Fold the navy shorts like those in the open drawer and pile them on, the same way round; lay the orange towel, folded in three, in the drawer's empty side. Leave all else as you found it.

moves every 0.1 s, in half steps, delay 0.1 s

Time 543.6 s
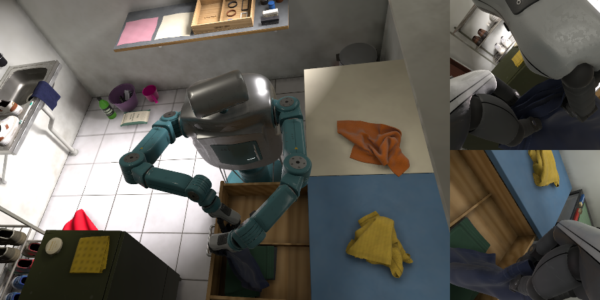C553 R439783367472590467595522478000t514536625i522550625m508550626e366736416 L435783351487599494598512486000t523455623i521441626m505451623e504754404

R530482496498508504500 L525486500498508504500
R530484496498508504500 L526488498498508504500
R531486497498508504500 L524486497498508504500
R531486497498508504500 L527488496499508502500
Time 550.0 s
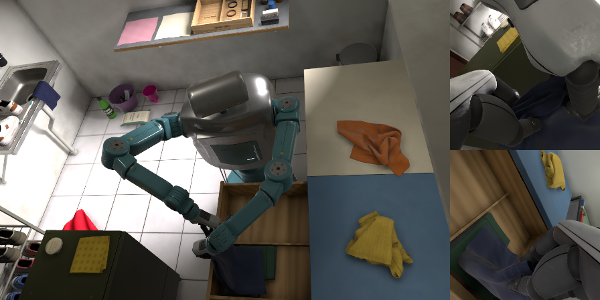C553 R418802372487593465599509486000t514536625i522550625m508551626e345729429 L416803356502600498600498495000t522455623i521441626m505452623e487760405

R502500501500500500500 L500500500
hold
hold
hold
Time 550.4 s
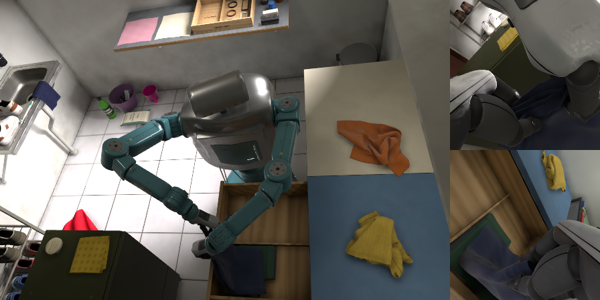C553 R417803373487593465599509486000t514536625i522550625m508551626e345730429 L415804356502600498600498496000t522455623i521441626m505452623e487761405

R500500500
hold
R500502500 L500500500
R498510499 L500508500
R498520499500498500500 L499518502502500501500
R500526500502498501500 L499522502
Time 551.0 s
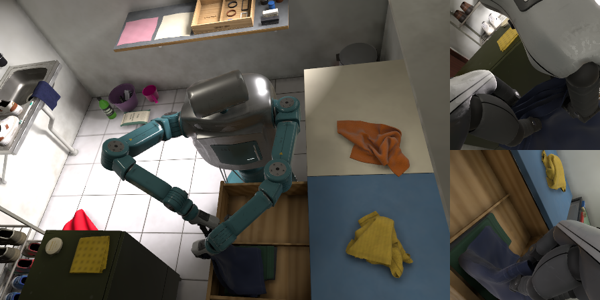C553 R417804373487593465599509487000t514536625i522550625m508551626e345731428 L415805357502600498600498496000t522455623i521441626m505452623e487762404

R500524500501498503500 L502522501503498504500
R499520502502498505500 L502520501502498505500
R502520501502498505500 L504520502502498505500
R504520500502498505500 L504516500500498504500
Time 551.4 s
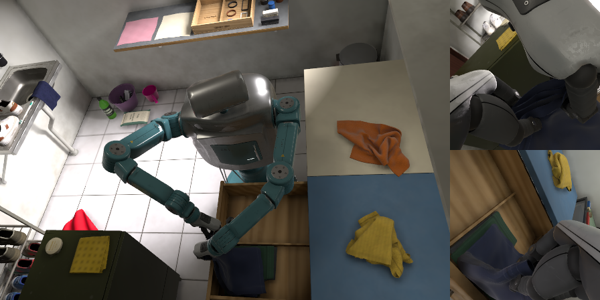C553 R417809373485593466599511488000t514536625i522550625m508551626e347732426 L415810357499600499600501497000t522455623i521441626m505452623e489765404

R507518499502498505500 L509516500501498507500
R516514500501498507500 L517516498501498507500
R523514499501498507500 L526514498501498507500
R530514500501498507500 L530514498502498508500e542510498
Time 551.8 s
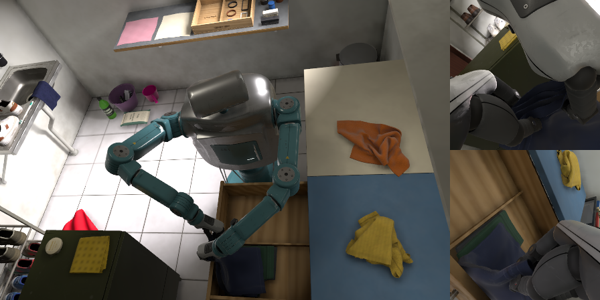C553 R419813373481592467598516490000t514536625i522550625m508551626e352732423 L418813357494600500600506498000t522455623i521441626m505452623e496769403

R530514498502500508500 L533514498502498508500
R531514497502500508500 L533512498501500507500
R533514498502500505500 L533514498501500507500
R533514498502500505500 L533514498501500507500
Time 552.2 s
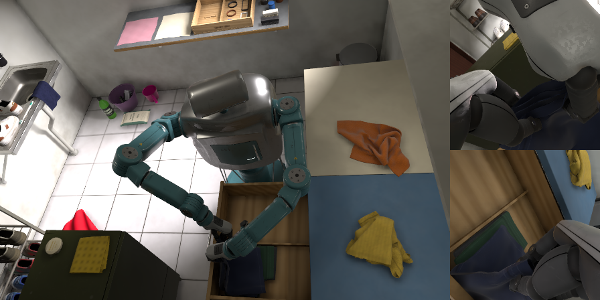C553 R426816372476592468597522491000t514536625i522550625m508551626e361732420 L424816356488599500599512499000t522455623i521441626m505451623e505772403

R533512498501500507500 L533514498501500507500
R535512498501500507500e537510486 L533514498501500507500
R536514497502500505500e530524482 L535514498499500506500
R533516498502500505500e527532480 L535514498500500504500
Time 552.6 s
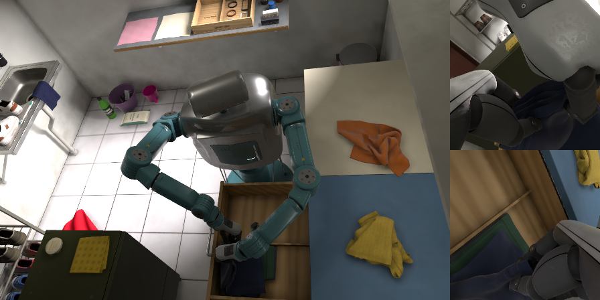C553 R433819372472591469596527491000t514536625i522550625m508551626e369735416 L431819356483599500599517499000t522455623i521441626m505451623e512776404

R533516498502500505500e527530483 L534514496502500505500e518508501
R533514498502500505500e530524487 L531514497502500505500e525510509
R530514498500500504500 L532516499500500504500
R529520497501500503500 L530520498500500504500
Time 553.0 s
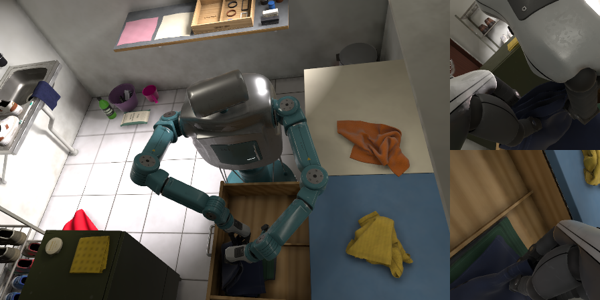C553 R440822371468590470595531491000t514536625i522550625m508551626e375740413 L438822355479598501598521499000t522455623i521441626m505451623e518778406

R527520496501500503500 L527518496500500504500
R526522498503500504500 L526522498
R526522498 L527522496501500503500
R527524496501500503500 L527524496500498504500
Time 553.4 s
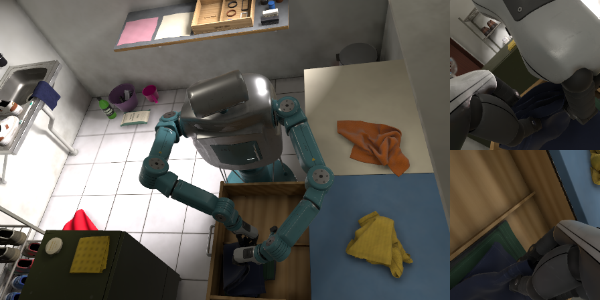C553 R446827371466590472594533491000t514536625i522550625m508551626e382744412 L444826355477597501597523499000t522455623i521441626m505451623e522782407

R524524497 L526524498
R522524498501500503500e523526495 L523524499499500502500
R520524497501500503500e517534493 L522524498
R520524497e515538492 L519524499501500503500
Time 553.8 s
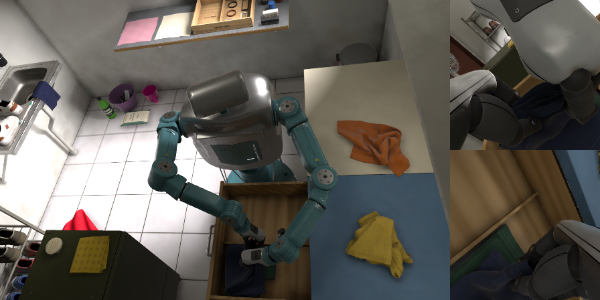C553 R450832370464589472593535491000t514536625i522550625m508551626e388750411 L449831354475597500597525500000t522455623i521441626m505451623e525785409

R519522499e515534494 L517522498
R516522500500500500500e516530495 L516522500
R514522499e515528497 L514522499
R514522499501500503500e514530499 L514522499
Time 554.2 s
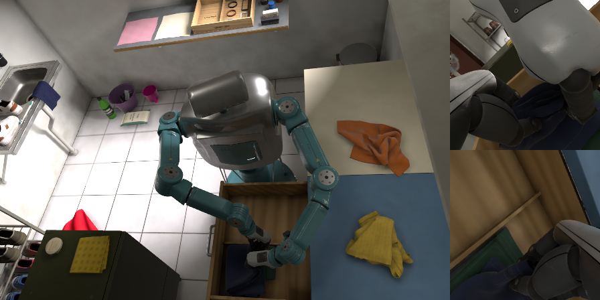C553 R454837370463589473593536491000t514536625i522550625m508551626e390756410 L453836354473596500596527500000t522455623i521441626m505451623e525788410

R514522499e514530499 L514522499
R514522499e512528499 L514522499
R513520498e509526500 L513522498499500502500
R510520499e509526500 L510520499
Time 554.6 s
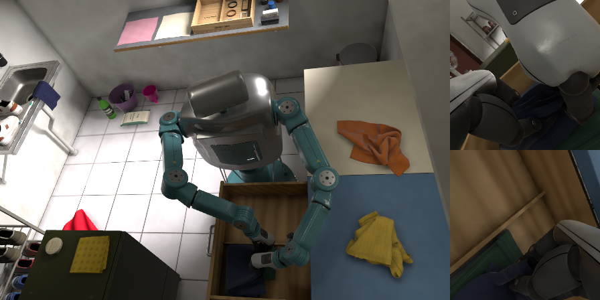C553 R457841369462589473593537492000t514536625i522550625m508551626e393763410 L456841354473596500596527500000t522455623i521441626m505451623e526790411

R507520499e506524501 L507518499
R504514500 L504512500
hold
hold
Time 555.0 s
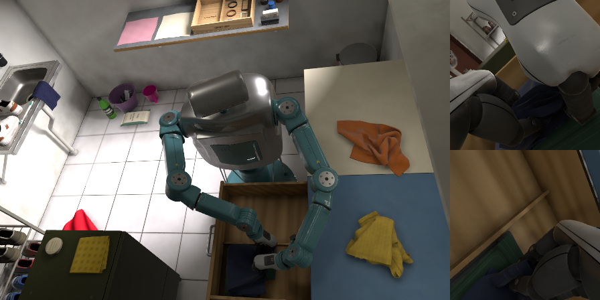C553 R459845369462589473593537491000t514536625i522550625m508551626e394766410 L457844353473596500596527500000t522455623i521441626m505451623e525792411

hold
R504502497502502501500 L504504497
R505504498e504516500 L508508498
R507506499e502522501 L507508499
